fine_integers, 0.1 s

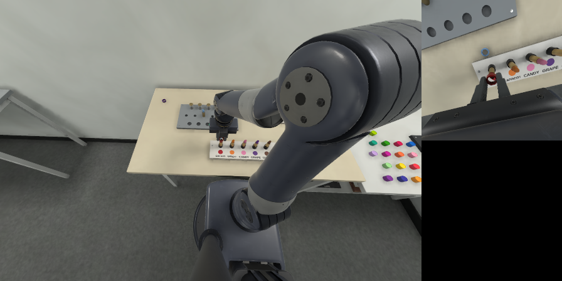R 348 118 102, 0 0 -100, 0 -100 0, 23. Base. Camera 7 156 664, 50 2 -87, 4 -100 0
34758,11807,10238,-31412,34,27,2262,0,0,0

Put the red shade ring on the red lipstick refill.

34692,11774,8602,-31404,37,10,35,5,-10,2
